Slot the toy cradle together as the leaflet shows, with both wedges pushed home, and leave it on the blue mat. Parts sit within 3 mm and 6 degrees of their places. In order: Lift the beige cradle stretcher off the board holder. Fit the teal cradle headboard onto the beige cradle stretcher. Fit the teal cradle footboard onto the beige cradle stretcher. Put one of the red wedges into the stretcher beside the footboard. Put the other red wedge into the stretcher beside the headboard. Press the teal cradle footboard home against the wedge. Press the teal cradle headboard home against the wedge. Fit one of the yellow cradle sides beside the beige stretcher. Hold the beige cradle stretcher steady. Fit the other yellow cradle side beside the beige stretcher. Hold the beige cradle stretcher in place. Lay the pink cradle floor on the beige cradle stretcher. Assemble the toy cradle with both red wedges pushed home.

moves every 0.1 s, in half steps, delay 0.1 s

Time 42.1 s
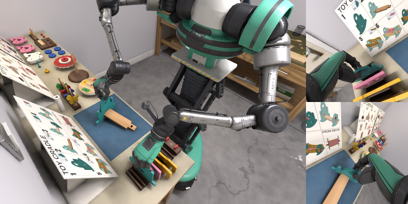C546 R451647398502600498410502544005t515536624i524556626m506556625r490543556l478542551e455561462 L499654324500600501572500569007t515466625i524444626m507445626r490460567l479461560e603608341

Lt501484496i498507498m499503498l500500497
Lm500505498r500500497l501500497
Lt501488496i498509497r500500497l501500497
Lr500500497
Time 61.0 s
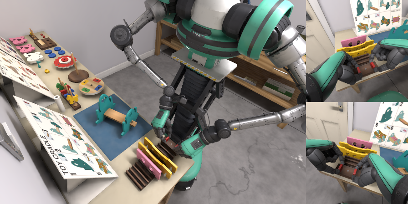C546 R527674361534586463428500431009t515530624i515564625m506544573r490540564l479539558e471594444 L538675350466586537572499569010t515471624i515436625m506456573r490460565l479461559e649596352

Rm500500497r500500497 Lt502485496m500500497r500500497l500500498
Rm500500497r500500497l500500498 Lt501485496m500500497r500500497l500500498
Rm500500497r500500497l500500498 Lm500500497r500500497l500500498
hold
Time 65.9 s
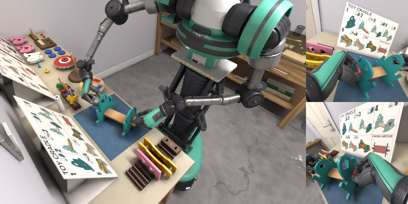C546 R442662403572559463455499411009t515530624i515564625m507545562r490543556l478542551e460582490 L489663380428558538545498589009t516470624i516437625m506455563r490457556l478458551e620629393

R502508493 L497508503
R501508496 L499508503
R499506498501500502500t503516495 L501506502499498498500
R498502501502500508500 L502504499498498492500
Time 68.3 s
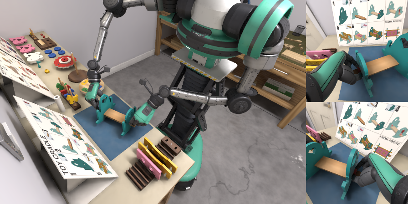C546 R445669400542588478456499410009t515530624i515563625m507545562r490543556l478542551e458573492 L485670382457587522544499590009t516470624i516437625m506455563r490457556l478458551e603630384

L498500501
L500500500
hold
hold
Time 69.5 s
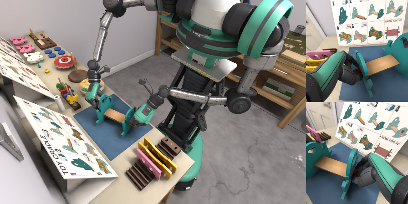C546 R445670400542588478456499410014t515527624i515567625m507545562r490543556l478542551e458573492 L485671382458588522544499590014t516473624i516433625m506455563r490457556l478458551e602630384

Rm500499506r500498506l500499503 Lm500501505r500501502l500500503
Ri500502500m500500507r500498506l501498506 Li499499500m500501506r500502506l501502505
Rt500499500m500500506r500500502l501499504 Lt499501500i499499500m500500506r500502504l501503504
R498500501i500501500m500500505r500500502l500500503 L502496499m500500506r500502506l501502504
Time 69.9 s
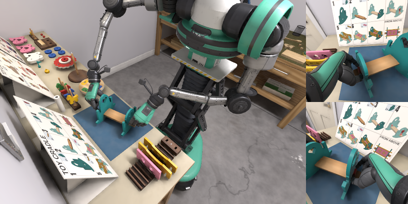C546 R445669400542588478456499410020t515523624i515571625m507544570r490541562l478539556e458573492 L485671382458588522544499590017t516475624i516431625m506456568r490458560l478460555e602630384

R497500503m500500502r500499503l500500502 L505492496m500501505r500501505l500501504
R493502504499500496500m500500502 L513482494l500500503e510498484
R490504507496500493500r500500502 L520472490m500500502r500500502e516496476
R490508507493500485500l501500501 L526460488e520496477
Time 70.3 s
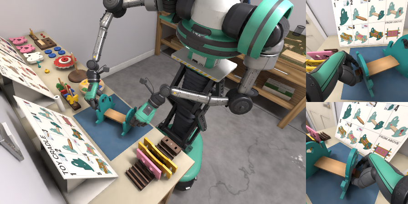C546 R444670401544587478456499410020t515522624i515572625m507544574r490540565l478539559e458574492 L487668382458588522544499590017t515476624i515430626m506457573r490460565l478461559e603630383

R490512507489502478500r500500501 L528454489r500500501e522496483
R491514505486502475500r500500501 L523460493
R495516504484502476500 L517470495
R496512501487502479500 L510484497
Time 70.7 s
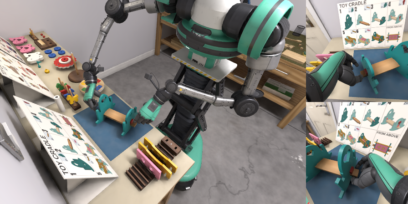C546 R442672402556578471455499411020t515522624i515572625m507543574r490540566l479539559e459580491 L492660380457588522544499590017t515476624i515430626m507456574r490460566l479461559e608629379

R498510501491500486500
R498504501496500493500
hold
R500500500
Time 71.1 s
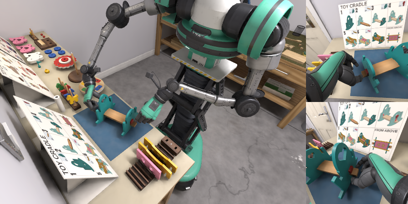C546 R442673402563571467455498411020t515522624i515572625m507543574r490540566l479539559e461586488 L493658379458588522544499590017t515476624i515430626m507456574r490460566l479461559e609629379

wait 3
Lt500502501i500497501m500500502
Lt500511502i500487502m499501514
Lt500523501i502476501m498485536
Lt500530499i505474499m497451546
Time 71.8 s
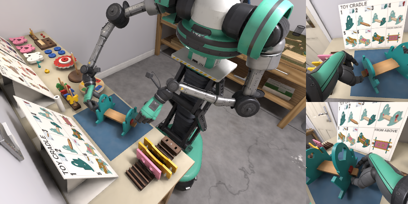C546 R442674402563571467455498411020t515522624i515572625m507543574r490540566l479539559e461586488 L493658379458588522544499590029t515483626i515421627m506458585r490460566l479461559e609629379

Lt500525497i506479497m499441533
Li506488497m502462513
Lm503480500
hold
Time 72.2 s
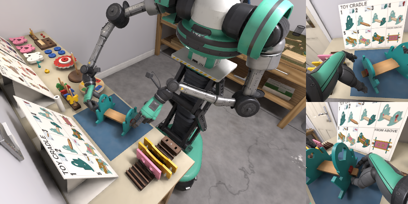C546 R442674402563571467455498411020t515522624i515572625m507543574r490540566l479539559e461586488 L492658379458588522544499590096t515511623i522396625m505401627r490460566l479461559e609629379

Lt500499500i501500500m500499499
L501498497499500498500t500494501i501506500m500508499
L504498492497502499500t500489501i500511500m500512500
L506496486497504497500t500485501i500510499m500512500
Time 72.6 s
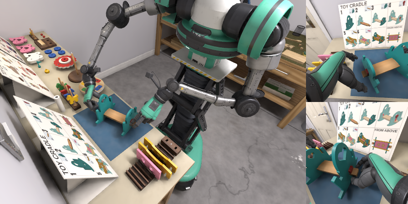C546 R442674402563571467455498411020t515522624i515572625m507543574r490540566l479539559e461586488 L493658379458588522545499590091t515508624i524402626m506401625r490460566l479461559e609629379

L509496481494504495500t500487500i500510499m500513500
L513496473494506494500t500488500i500512500m500512500
L515494466491506492500t500487500i500513500m500512500
L517492459489508491500t500487500i500513500m500512500
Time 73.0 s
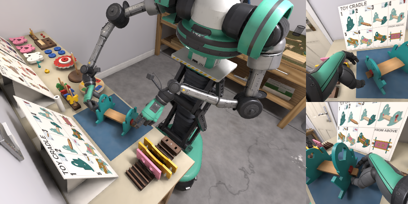C546 R442674402563571467455498411020t515522624i515572625m507543574r490540566l479539559e461586488 L495658374462591520548501588059t515491624i524417625m506418625r490460566l479461559e610628376

L520492456488510489500t500489500i500512500m500512500
L521492454488510489500t500491500i500511500m500512500
L521492452488510489500t500491500i500510500m500510500
L522492451488510489500t500491500i500504500m500505500e512480458
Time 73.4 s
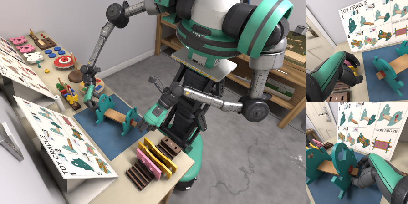C546 R442674402563571467455498411020t515522624i515572625m507543574r490540566l479539559e461586488 L499656365470594514554504584029t515477624i524432625m506433625r490460566l479461559e612626369

L523496453488512489500t500496500i500503500m500503500
L526500456488512489500t500496500m500501500
L527504460488510487500t500497499i500503499m500503499r500500499
L530506461486510488500t500499500i500501500m500501500r499500500
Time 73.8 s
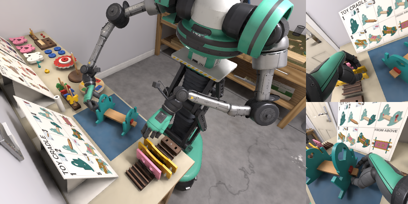C546 R442674402563571467455498411020t515522624i515572625m507543574r490540566l479539559e461586488 L505656356479597508561507579018t515470624i524437625m506437625r490460566l479461559e615622362

L530510463486510490500t500499500m500499500r500500501
L533516465488510489500r500500501
L534520468488510489500
L532522473491510490500
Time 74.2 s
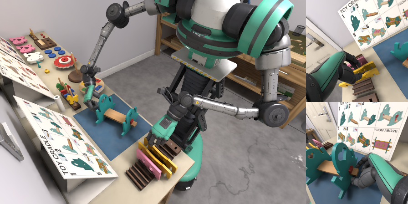C546 R442674402563571467455498411020t515522624i515572625m507543574r490540566l479539559e461586488 L512659348487599500567508574017t515469624i524437625m506437625r490460566l479461559e620619357

L527520479491508492500
L520520483492506494500
L515520487494504495500
L510518491497502497500
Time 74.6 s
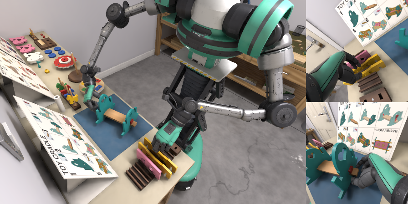C546 R442674402563571467455498411020t515522624i515572625m507543574r490540566l479539559e461586488 L517663343492600495571509570017t515469624i524437625m506437625r490460566l479461559e624616355

L506516494
L503514497
L500510500
L500506500
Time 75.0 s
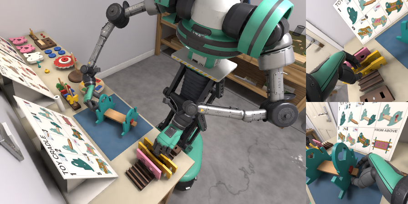C546 R442674402563571467455498411020t515522624i515572625m507543574r490540566l479539559e461586488 L518666342493600494571509569017t515469624i524437625m506437625r490460566l479461559e625615355

L500504500
hold
hold
L500500500
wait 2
R499500498499500498500 L500504500
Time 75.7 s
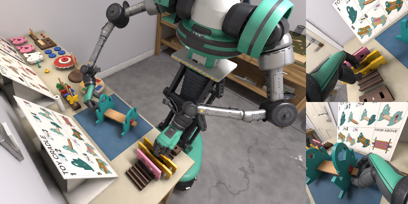C546 R442674402563571467455498411020t515522624i515572625m507543574r490540566l479539559e461586488 L518667342493600494571509569017t515469624i524437625m506437625r490460566l479461559e625616355

L500508500500502500500
L500514500
R501498497500498500500 L500518500498502501500e499500498
L500520500e497500499
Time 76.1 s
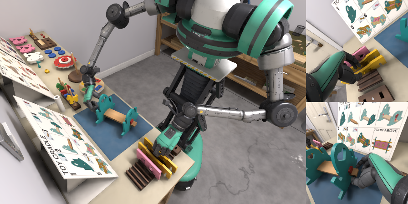C546 R442674402563570467455498411020t515522624i515572625m507543574r490540566l479539559e461586488 L518669342493600494572509569017t515469624i524437625m506437625r490460566l479461559e625616356

L500520500
L498514501
L500510500
L500504500
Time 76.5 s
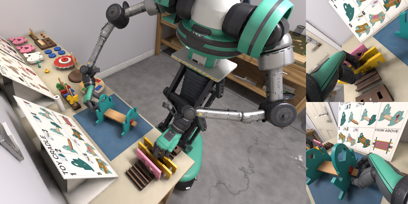C546 R442673401563570467456498410020t515522624i515572625m507543574r490540566l479539559e461586487 L518673342493600493572510568017t515469624i524437625m506437625r490460566l479461559e625616356

L500502500
R500500500
Rt500502500i500498500 Lt500497500i500502500m500502500
Rt500504500i500496500 Lt500495500i500505500m500504500
Rt500504500
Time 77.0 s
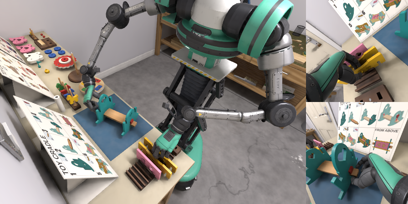C546 R442673401563570467456498410020t515523624i515572625m507543574r490540566l479539559e461586487 L518673342493599493572510568016t515468624i524438625m506437625r490460566l479461559e624616356

Rt500504500i500496500 Lt500496500i500505500m500504500
Rt500504500i500496500 Lt500496500i500505500m500504500
Rt500501500i500496500 Lt500501500i500501500m500504501
Rt500498500i500496500 Lt500499499i500502499m500499500
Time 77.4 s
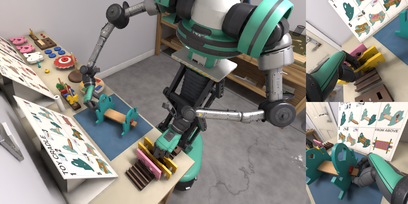C546 R442674402563570467456498410013t515527624i515567625m507543574r490540566l479539559e461586487 L518674342493600493572510568007t515464625i524443626m506442625r490460566l479461559e624616356

Rt500503499i500498499 Lt500493498i499503499m500501499r500500499
Rt501509498i501495498m500500498r500500498l500500499 Lt501488497i499505499m500503498r500500497l500500498
Rt501513497i501492498m500500497r500500497l500500497 Lt501487496i498507498m500505498l501500497
Ri501490498m500500497r500500497 Lr500500497
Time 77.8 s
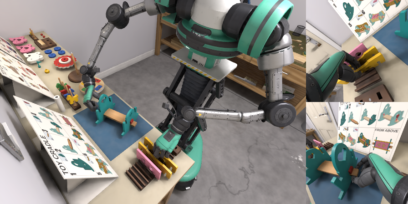C546 R442673401563570467456498410012t515528624i515565625m507544574r490540566l479539559e461586487 L518674342493600493572510568005t515463624i524443626m506442625r490460565l478461559e624616356

Rm500500497r500500497l501500497 Li499508497m499506497r500500497l501499497
Rm500500497r500500497 Li499508497r500500497
Rm500500497r500500497l501501498 Lr500500497l500500498
Rm500500497r500500497l500500498 Lm500505498r500500497l500500498
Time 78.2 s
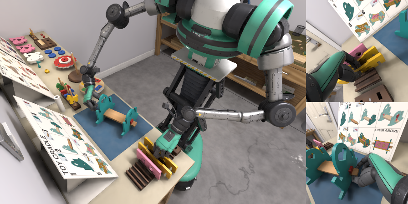C546 R442673401563570467456498410011t515529624i515565625m507544570r490540562l479539556e461586487 L518674342493600493572510568004t515463624i524444626m506443625r490460561l479460555e624616356

L500498500
Ri502490497m500500497r500501497l500500498 L500490500r500499498l500499498
L500480500
Rm500500497l500501498 L499460503
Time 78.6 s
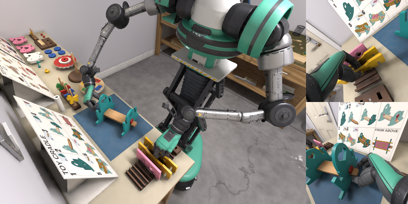C546 R442673401563570467456498410011t515529624i515565625m507544566r491540558l479540553e461586487 L518673342493600493572510568004t515463624i524444626m506443625r490460558l479460553e624616356

L495442506500498500500r500499499l500499499
Rm500501498r499501499l500501499 L487424510501494502500
L476414516501490502500
L455416516503488503500t502488496r499499499e441514500
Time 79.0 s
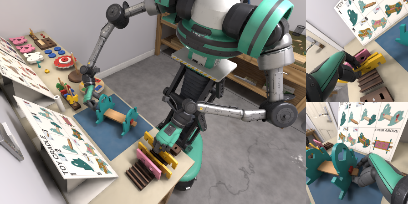C546 R442673401563570467456498410011t515529624i516565625m507544563r490541557l479541551e461586487 L517662343492599493571510570004t515463624i524444626m506443625r490459557l478458551e624616355

Rr500502499l500501500 L433424515504484505500e415520503
L414440512502480506500
L402452514502480506500
L402464528502482506500
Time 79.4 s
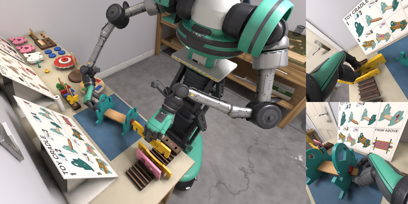C546 R442674401563570467456498410011t515529624i516565625m507545562r490543556l478542551e461586487 L504647346490599494562511577004t515463624i524444626m506443625r490458556l478458551e608620356

L409476549502484506500
L418488572502484506500
L423496583502486506500e414496552
L427500588502488506500e418490553
